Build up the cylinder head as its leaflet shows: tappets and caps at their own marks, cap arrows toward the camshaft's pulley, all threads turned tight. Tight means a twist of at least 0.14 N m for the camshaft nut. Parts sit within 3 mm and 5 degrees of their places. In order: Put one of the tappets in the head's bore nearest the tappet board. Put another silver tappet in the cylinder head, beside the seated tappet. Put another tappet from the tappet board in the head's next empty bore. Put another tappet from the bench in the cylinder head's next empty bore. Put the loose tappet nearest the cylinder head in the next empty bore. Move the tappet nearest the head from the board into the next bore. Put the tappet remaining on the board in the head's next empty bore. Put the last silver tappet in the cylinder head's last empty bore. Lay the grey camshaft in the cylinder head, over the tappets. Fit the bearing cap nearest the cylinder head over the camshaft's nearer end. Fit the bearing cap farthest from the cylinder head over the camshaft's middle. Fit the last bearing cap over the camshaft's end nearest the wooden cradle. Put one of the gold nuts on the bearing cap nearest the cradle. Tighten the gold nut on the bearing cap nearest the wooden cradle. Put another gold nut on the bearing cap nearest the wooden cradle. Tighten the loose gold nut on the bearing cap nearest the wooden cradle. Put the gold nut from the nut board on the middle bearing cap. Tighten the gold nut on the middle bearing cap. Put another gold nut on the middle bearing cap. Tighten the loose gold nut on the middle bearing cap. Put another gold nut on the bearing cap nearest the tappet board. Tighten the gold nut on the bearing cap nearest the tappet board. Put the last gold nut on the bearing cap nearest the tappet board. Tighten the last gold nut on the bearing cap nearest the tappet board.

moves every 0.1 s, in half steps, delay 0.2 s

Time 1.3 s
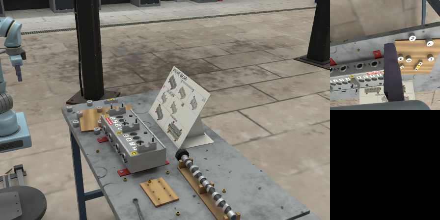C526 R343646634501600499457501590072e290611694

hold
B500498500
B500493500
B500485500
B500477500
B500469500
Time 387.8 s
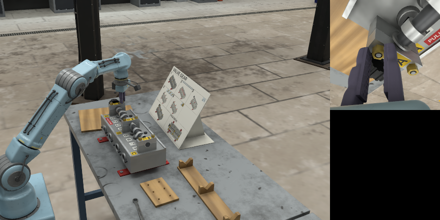C526 R453690661500600500474500403013e411639591

R499498498500502500500
R497498499500518500500
R498498501500538500500
R496500501500566500500
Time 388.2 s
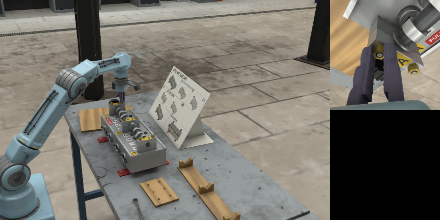C526 R453690661500600500473500404012e411639591

R496500501500590500500
R497500503499600498500
R497500505497602499500
R497500505497602499500
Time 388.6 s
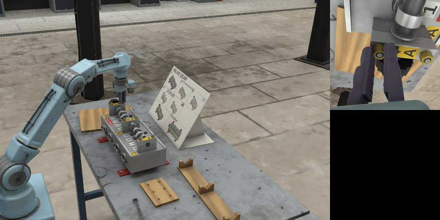C526 R452690661500600500426500433012e409638592

R499500504499606498500
R502500506499606498500
R502500506499608498500
R504500505499608498500
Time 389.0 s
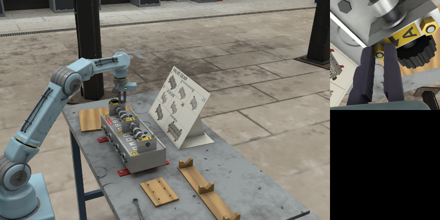C526 R452690662500600500400500504012e406638595

R506500505497608499500
R506498505497606499500
R507498502499606498500
R509498501499608498500
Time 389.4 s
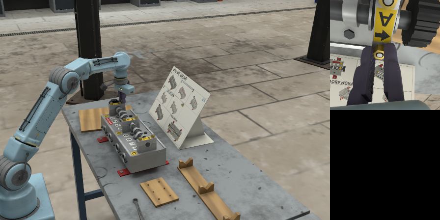C526 R452690664500600500435500576012e403639599

R508498500499606498500
R508498500499606498500
R508498498499606498500
R509498495499606498500
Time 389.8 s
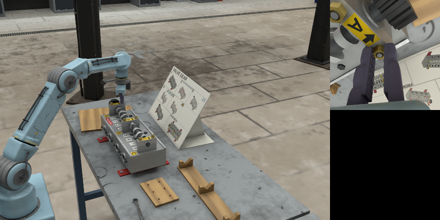C526 R453691664500600500510500600012e401640602

R506498494497608499500
R506498494497606499500
R506498492499606498500
R504498492499606498500
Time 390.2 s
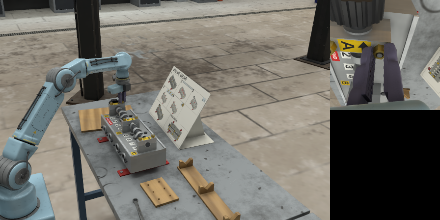C526 R454691664500600500578500562012e398641605

R504498492499590498500
R502498493499568498500
R502498493499554498500
R502498493500552500500
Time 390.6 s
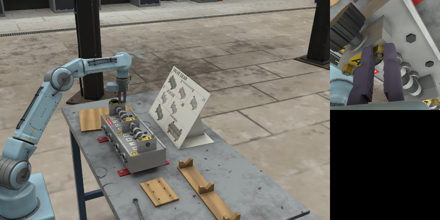C526 R455691663500600500600500496012e395642608

R500498494498554501500
R500498494498552501500
R501498496499552498500
R501498496499552498500
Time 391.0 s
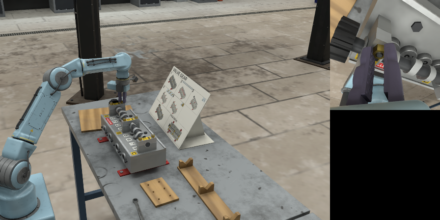C526 R455691662500600500591500458013e393642609

R501498497500536500500
R501498497500514500500
hold
hold
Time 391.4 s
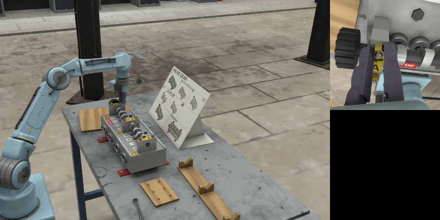C526 R454691662499600500574500433014e391643611

R501498497500500500510
R502498499500500500506
hold
hold
R499494498
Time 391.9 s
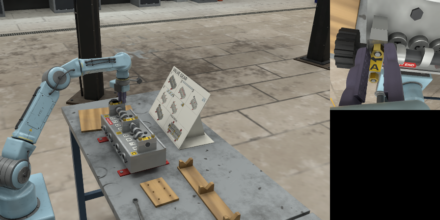C526 R455690661500600500574500432023e391643611

R501480497
R503472497
R502484499
hold
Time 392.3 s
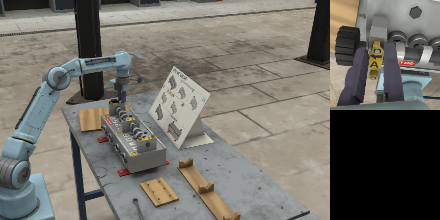C526 R455688661500600500574500433020e391643610

hold
hold
R490480488500500500540
R478458475500500500540
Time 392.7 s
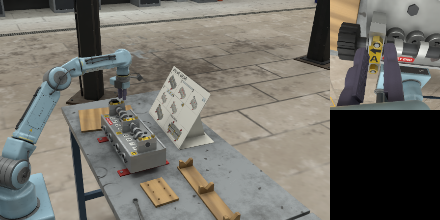C526 R455686661500600500574500433020e392643610

R459442456500500500540
R447442443500500500540
R441440437500500500528
R440438435
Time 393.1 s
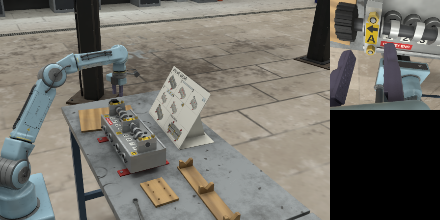C526 R450679656500600500574500433044e387636605

R440438435
R443440438
R455452449
R465466463
